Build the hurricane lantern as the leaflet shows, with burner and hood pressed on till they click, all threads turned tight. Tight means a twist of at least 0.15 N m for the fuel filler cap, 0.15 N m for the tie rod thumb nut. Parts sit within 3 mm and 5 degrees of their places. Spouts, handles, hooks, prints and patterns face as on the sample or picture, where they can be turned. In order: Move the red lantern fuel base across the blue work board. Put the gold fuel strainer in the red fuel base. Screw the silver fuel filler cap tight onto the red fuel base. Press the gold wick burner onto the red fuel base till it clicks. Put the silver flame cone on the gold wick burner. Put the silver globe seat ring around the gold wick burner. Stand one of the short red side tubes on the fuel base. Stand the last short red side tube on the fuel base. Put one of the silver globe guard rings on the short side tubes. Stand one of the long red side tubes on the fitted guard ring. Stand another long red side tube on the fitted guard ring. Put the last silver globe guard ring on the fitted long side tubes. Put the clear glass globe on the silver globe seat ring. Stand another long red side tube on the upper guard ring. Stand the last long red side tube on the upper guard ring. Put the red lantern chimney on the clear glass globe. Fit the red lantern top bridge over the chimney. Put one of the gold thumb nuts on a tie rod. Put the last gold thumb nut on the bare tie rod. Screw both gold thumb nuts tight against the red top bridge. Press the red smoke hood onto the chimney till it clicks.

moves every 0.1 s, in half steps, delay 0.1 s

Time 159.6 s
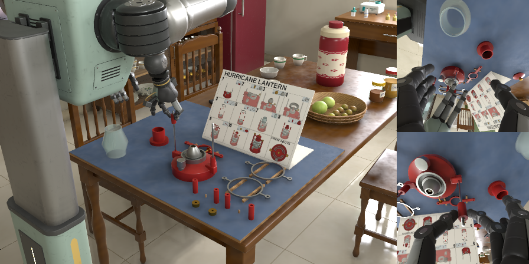C526 R475663617518593531424493565013t500483645i523578645m500514647r477578645e516553565 L435649642536592488534499594104t500562645i523440646m500440646r477440646e340553643

R498514494516500484500
R498516496516500484500e474530513
R498532496510500492500e492548502
R500552496e504572490
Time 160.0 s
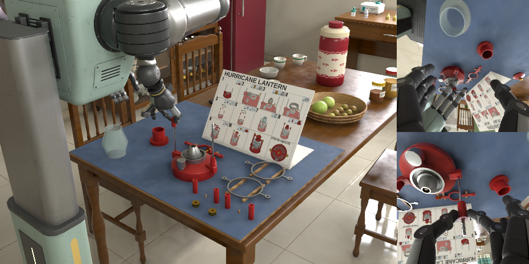C526 R475669617528587542423494564013t500483645i523578645m500514647r477578645e511561568 L434649642536592488534499594104t500562645i523440646m500440646r477440646e341552643

R500572498e504578488
R500580498e500580484
R500572498e500576480
R500562496m500490496
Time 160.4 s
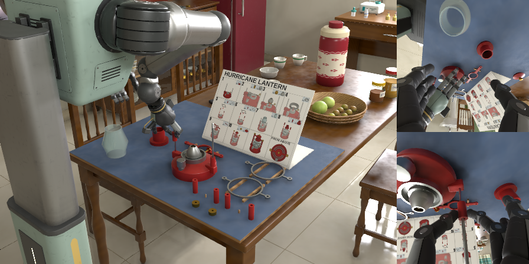C526 R476685617528587541424494564013t500483645i523578645m500514647r477578645e512578564 L435649642536592488534499594104t500562645i523440646m500440646r477440646e340553643

R500544496t500507497m500489495
R498530498t500508497m500488495r500499501e496528492
R500514498
R500502496502500500500
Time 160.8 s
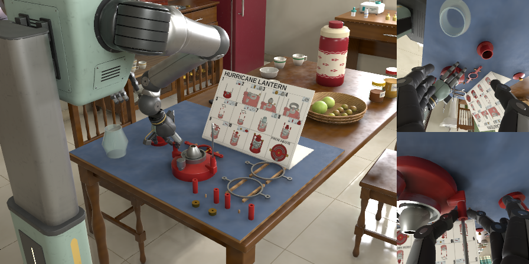C526 R476693617528587542424494564012t500484644i523578645m500514646r477578645e511584563 L435649642536592488534499594104t500562645i523440646m500440646r477440646e340553643

R500498496
hold
Rt500506498m500491497
Rt500502499m500497499
Rt500499500m500501500
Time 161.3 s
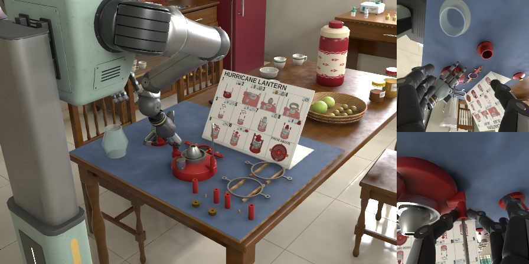C526 R475693617528586542424494564013t500484644i523578645m500514647r477578645e511584562 L435649642536592488534499594104t500562645i523440646m500440646r477440646e340553643

hold
Rt500499500
Rt500499500m500501500
Rt500497500m500503500
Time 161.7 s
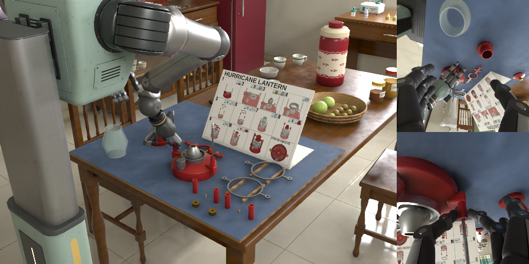C526 R476693617528586542424494564016t500482645i523578645m500515647r477578645e511584562 L435649642536592488534499594104t500562645i523440646m500440646r477440646e340553643

Rt500492500i500508496m500508500r500508496
Rt500492500i500514492m500509500r500514492
Ri500514492r500517489
Ri500513491r500513491
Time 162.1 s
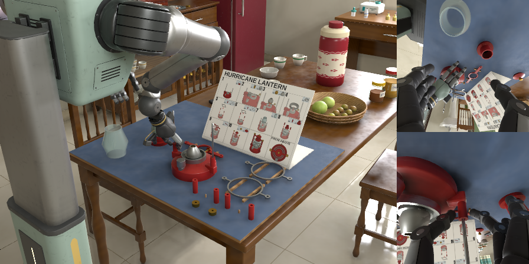C526 R476693617528586542424494564028t500477645i523585642m500522647r477584642e511584562 L435649642536592488534499594104t500562645i523440646m500440646r477440646e340553643

Ri500510493r500512491
Ri500509494r500508494
Ri500506495
Rr500503498
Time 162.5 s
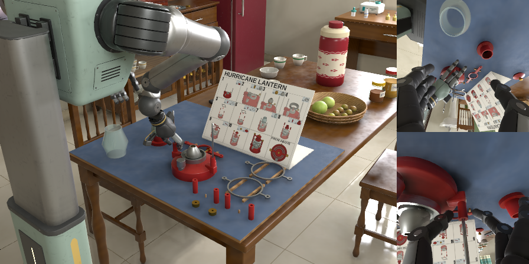C526 R476693617528586542424494564034t500474645i523600632m500525647r477600631e511584562 L435649642536592488534499594104t500562645i523440646m500440646r477440646e340553643

Ri500502498
R500494498
R500476498
R500454498
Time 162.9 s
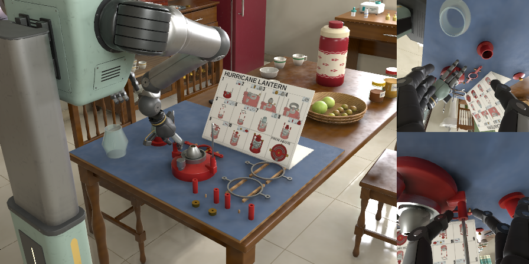C526 R476692617528586542424494564034t500474645i523600631m500525647r477603629e512583563 L435649642536592488534499594104t500562645i523440646m500440646r477440646e340553643

R500444496
R502446496
R500466498
hold
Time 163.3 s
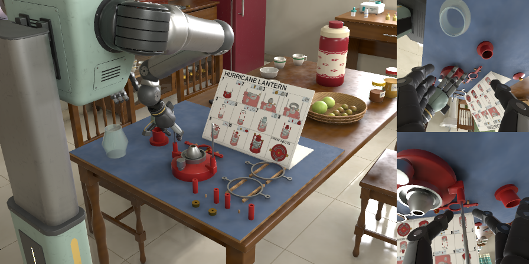C526 R476681617528586542424493564034t500473645i523601631m500525647r477603629e515579563 L435649642536592488534499594104t500562645i523440646m500440646r477440646e340553643

hold
hold
R500500496t500497502i500501499m500502501
Rt500486504i500495504m500514503
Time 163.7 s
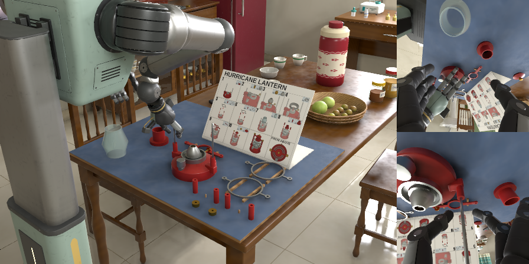C526 R476681617528586542424493564034t500473645i523601631m500525647r477603629e515579563 L435649642536592488534499594104t500562645i523440646m500440646r477440646e340553643

Rt500472505i500484511m500530504
Rt500461501i500478513m500537500
Rt500465497i500481509m500535496
hold
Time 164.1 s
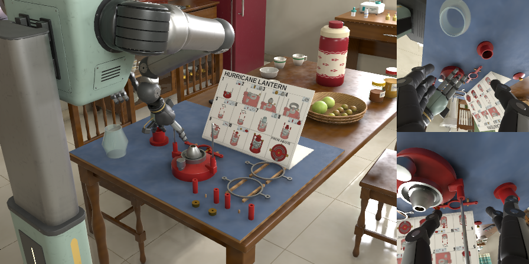C526 R476681617528586542424493564096t500444650i523580645m500558650r477603629e515579563 L435649642536592488534499594104t500562645i523440646m500440646r477440646e340553643

Rt500486496
hold
hold
R500472498e502482504
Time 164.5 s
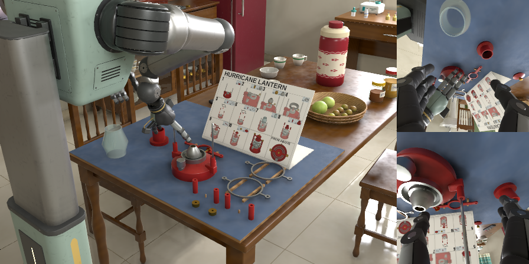C526 R476681617528586542424493564126t500426646i523574646m500573647r477603629e515579563 L435649642536592488534499594104t500562645i523440646m500440646r477440646e340553643

R500442498e506460508
R500412498e510444508
R504392494e504408514
R516386486498504502500e502366514
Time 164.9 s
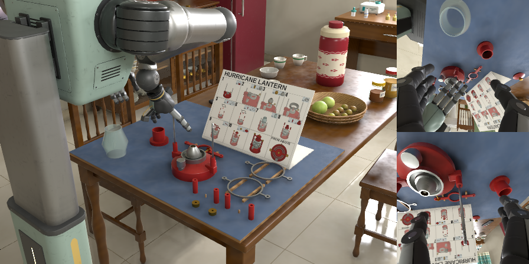C526 R475666617527586542423493564126t500425645i523574646m500574647r477603629e516571564 L435649642536592488534499594104t500562645i523440646m500440646r477440646e340552643

R531392475494508504500e500346500
R557426455488514508500e527380473
R583460438484520512500e565436445
R595484428482524516500e587476428
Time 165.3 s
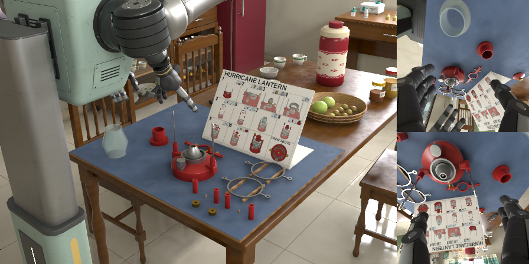C526 R487646608526591533430494571126t500424645i523574646m500574647r477603629e523540559 L434649642536592487534499594104t500562645i523440646m500440646r477440646e340553643

R602494424482524516500e592490416
R599498426484524516500e584496410
R597498426484524518500e582504398
R595498426484524518500e576516391
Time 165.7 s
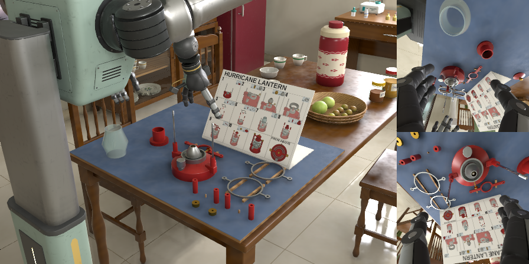C526 R506646593520596519443495582126t500424645i523574646m500574647r477603629e538538544 L435649642536593488534499594104t500562645i523440646m500440646r477440646e341553643

R598498424486524518500e564516389
R600500424486524520500e550508391
R597508428488522520500e538510399
R581538440490518516500e525526428
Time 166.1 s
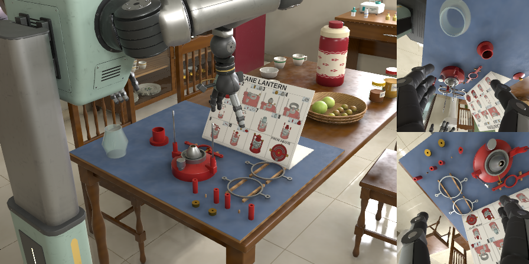C526 R530647575506600505461498592126t500424645i523574646m500574647r477603629e555541513 L435648641536592488534499594104t500562645i523440646m500440646r477440646e340552643

R563572451492516512500e515544462
R537598473496510506500e508554492
R514612490
R500618498500500500500e496586522
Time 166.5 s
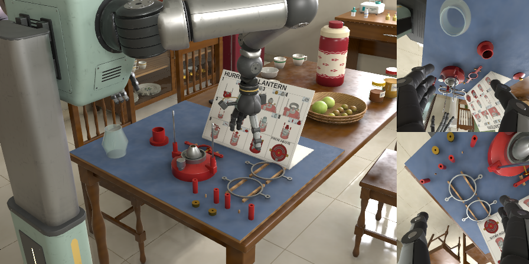C526 R540667568500600501469499595126t500424645i523574646m500574647r477603629e557553509 L435648641536593488534499594104t500562645i523440646m500440646r477440646e340553643

R496618498e492590522
R498606498
R500590498
R498568498
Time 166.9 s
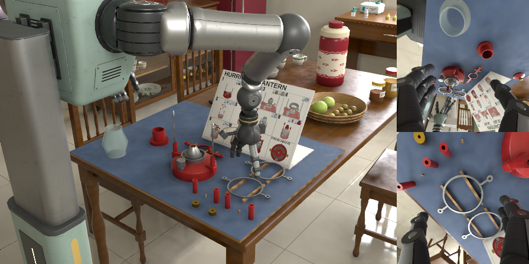C526 R540691568500600500469500595126t500424645i523574646m500574647r477603629e554570514 L435649642536592488534499594104t500562645i523440646m500440646r477440646e340553643

R498544498
R498520498
hold
hold
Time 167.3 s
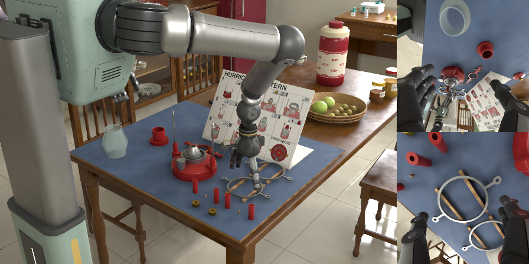C526 R539697568500600500469500595126t500424645i523574646m500574647r477603629e553574515 L435649642536592488534499594104t500562645i523440646m500440646r477440646e340553643

R500498498
R500502498
R500516498
R500530498
R500536498
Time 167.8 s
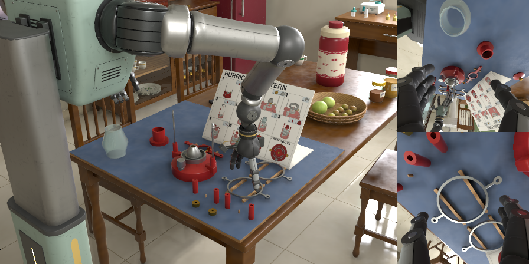C526 R539699568500600501468499595126t500424645i523574646m500574647r477603629e553575516 L435649641536592488534499594104t500562645i523440646m500440646r477440646e340553643

R500538498e488536504
R500532498e490530500
R500522496e492520504
R500510498
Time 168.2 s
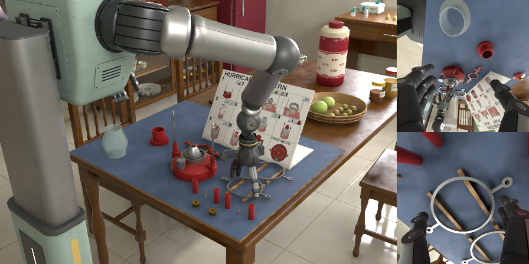C526 R540708568500600500468500595126t500424645i523574646m500574647r477603629e550582517 L435649642536592488534499594104t500562645i523440646m500440646r477440646e340553643

hold
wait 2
Rt500503500i500496500m500496500
Rt500507500i500492500m500493500
Rt500510500i500490500m500490500
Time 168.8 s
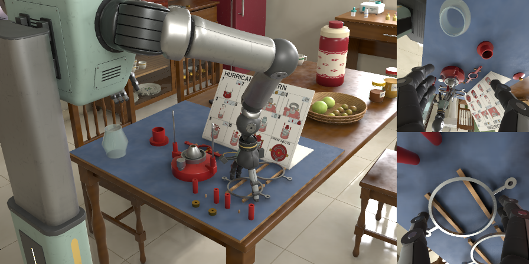C526 R540708568500600501469499595124t500428645i523569647m500569647r477603629e550582517 L435649642536592488534499594104t500562645i523440646m500440646r477440646e340553643

Rt500510500i500495500m500496500
Rt500502500i500495500m500501500
Rt500500501i500497501m500496501
Rt500505502i500492502m500490502r500497503
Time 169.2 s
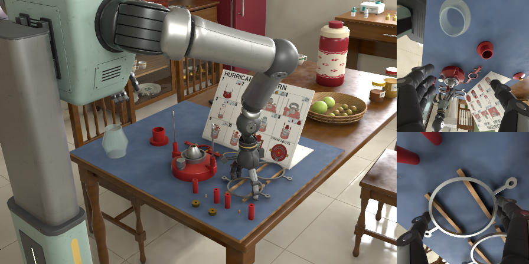C526 R540708568500600501469499595118t500432645i523565646m500568646r477603629e550582517 L435649642536592488534499594104t500562645i523440646m500440646r477440646e340553643

Rt500514504i500488503m500487503r500494505
Rt500516504r500492506
Rt500517503i500489501m500489501r500494505
Ri500488501r500494505
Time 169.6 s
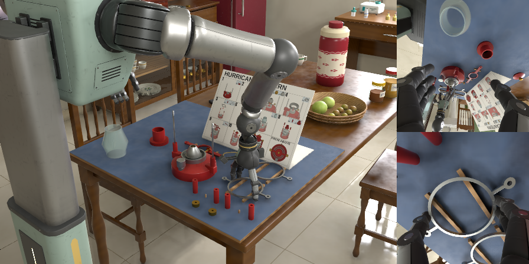C526 R540708568500600501469500595115t500432646i523563647m500565647r477596635e550582517 L435649642536592488534499594104t500562645i523440646m500440646r477440646e340552643

Rr500493505
Rm500487502r500495504
hold
Rr500497502
R498500500
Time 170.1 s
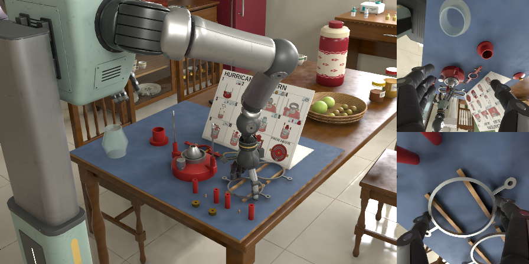C526 R540708568500600501469500595115t500432646i523563647m500565646r477589640e550582517 L435649642536592488534499594104t500562645i523440646m500440646r477440646e340553643

hold
hold
hold
R500478502
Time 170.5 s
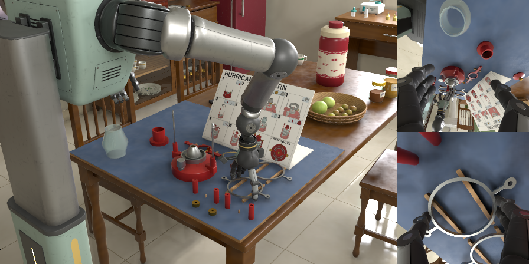C526 R539709568500600500468500595115t500432646i523563647m500565646r477587641e550583517 L435649642536592488534499594104t500562645i523440646m500440646r477440646e340552643

R500456510
R497440526
R495430544
R495418560
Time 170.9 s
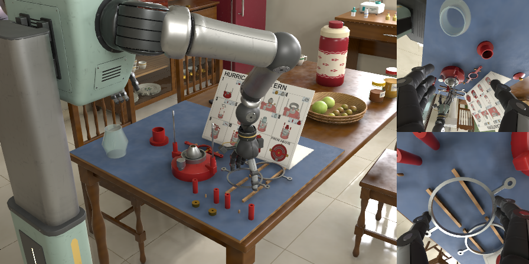C526 R539699573500600501469499595115t500432646i523563647m500565646r477587641e552578517 L435649641536592488534499594104t500562645i523440646m500440646r477440646e340553643

R493412564e493454544
R493408566e491448546
R493408564
R493408564500498500500
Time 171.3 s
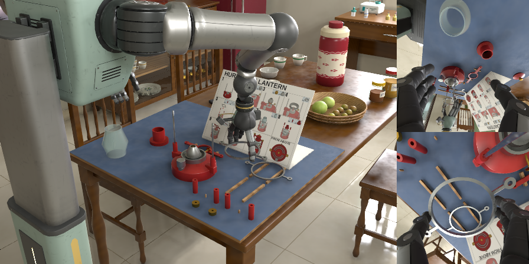C526 R538679588500600501468499595115t500432646i523563647m500565646r477587641e551568525 L435649642536592488534499594104t500562645i523440646m500440646r477440646e340553643

R495408564
R489410562
R479412560
R451426545e469448547
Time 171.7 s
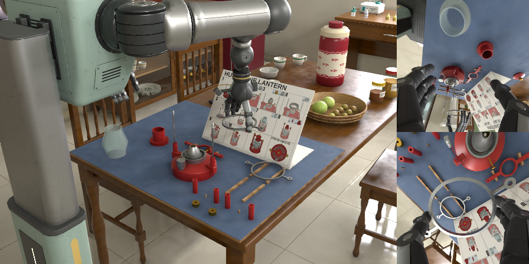C526 R536659602500600501468499595115t500432646i523563647m500565646r477587641e547559534 L435649642536592488534499594104t500562645i523440646m500440646r477440646e340553643

R421444526e467446545
R402468504
R394486490500498500500e475482530
R398496482e473486531
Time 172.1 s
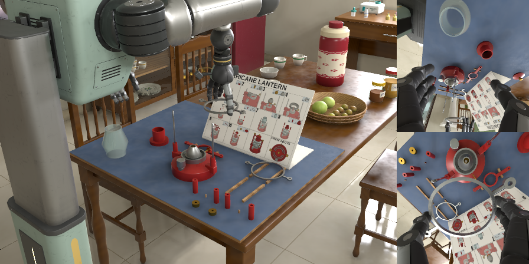C526 R518649607500600501467499595115t500432646i523563647m500565646r477587641e542549542 L434649642536592488534499594104t500562645i523440646m500440646r477440646e340552643

R406494484e475490530
R422498486500500500500e473500529
R442504487
R464512491
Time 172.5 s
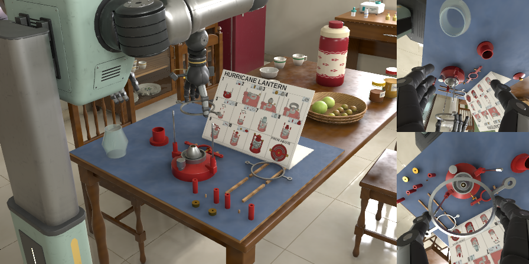C526 R499649605501600501467500594115t500432646i523563647m500565646r477587641e536547548 L435649642536592488534499594104t500562645i523440646m500440646r477440646e340552643

R482522494
R496516496
R500504498
hold
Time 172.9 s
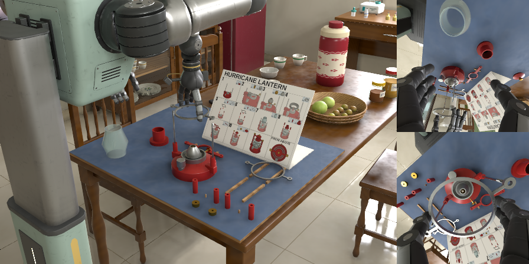C526 R495652604500600501467499594115t500432646i523563647m500565646r477587641e535550550 L435649642536592488534499594104t500562645i523440646m500440646r477440646e340553643

hold
R500504496500500502500
R500508496498498502500
R500510496498500502500
R500510498
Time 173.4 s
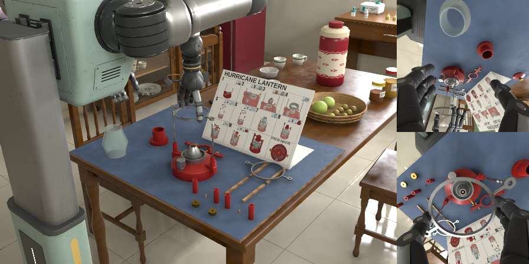C526 R495653604499600500466500594115t500432646i523563647m500565646r477587641e535551550 L435649642536592488534499594104t500562645i523440646m500440646r477440646e340553643

R500510498
R500508498
R500508496
R500508496
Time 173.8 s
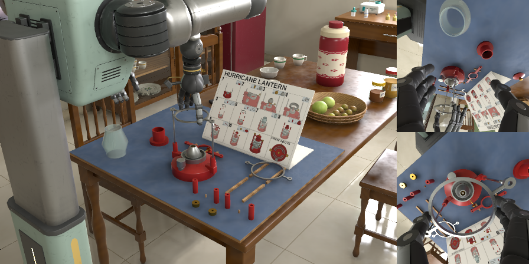C526 R495656604499600499467500594115t500432646i523563647m500565646r477587641e534552551 L435649642536592488534499594104t500562645i523440646m500440646r477440646e340553643

R500506496
R500504498
R500502498
R500500496
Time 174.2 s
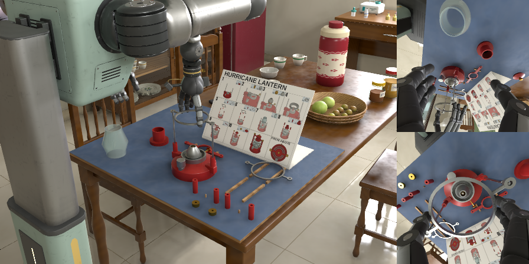C526 R495658604499600500467500594115t500432646i523563647m500565646r477587641e534553551 L435649642536592488534499594104t500562645i523440646m500440646r477440646e340553643

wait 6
R500498496
hold
hold
R500520496
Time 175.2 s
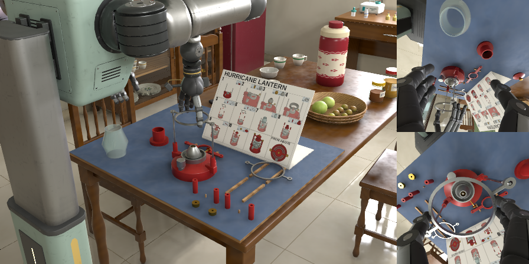C526 R495658604499600500467500594115t500432646i523563647m500565646r477587641e534554551 L435649642536592488534499594104t500562645i523440646m500440646r477440646e340553643

R500544496
R500564498e488536510
R502576498
R502578498
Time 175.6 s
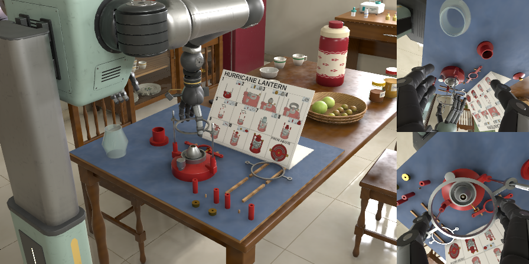C526 R495669604499600499467500594115t500432646i523563647m500565646r477587641e533559552 L435649642536592488534499594104t500562645i523440646m500440646r477440646e340553643

R500574498
R500566496
R500550496
R500536496
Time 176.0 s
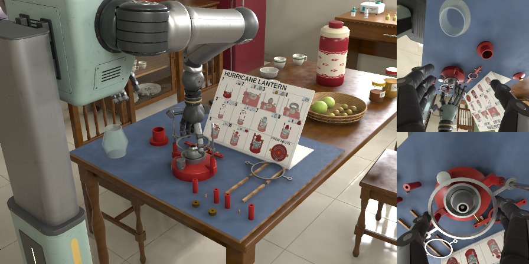C526 R495685604499600499467500594115t500432646i523562647m500565646r477587641e530570554 L435649642536592488534499594104t500562645i523440646m500440646r477440646e340553643

R500524498
R500512498
hold
hold
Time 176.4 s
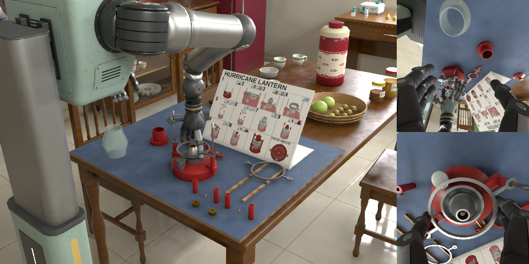C526 R495690604499600499467500594115t500432646i523562647m500565646r477587641e528574554 L435649642536592488534499594104t500562645i523440646m500440646r477440646e340553643

Li500499500
Lt500502501i500493500m500498501r500493500
Lt500507501i500481496m500493501r500481497
Lt500511501i500467489m500489501r500466489
Lt500510500i500468486m500489499r500469486
Lt500508499i500479488m500493499
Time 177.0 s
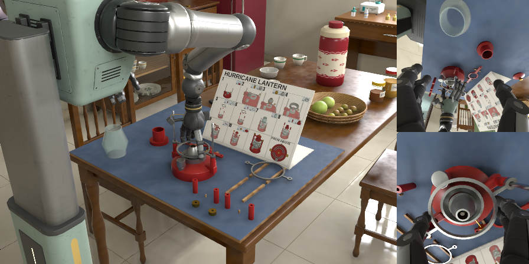C526 R495690604499600499467500594115t500432646i523562647m500565646r477587641e528574554 L435649642536592488534499594122t500570646i523414640m500430647r477414641e340553643

Li500490493r500489492
Li500494495r500493495
Lt500501500
Rt500511502i500491501m500490502 L502498494t500497500m500502500
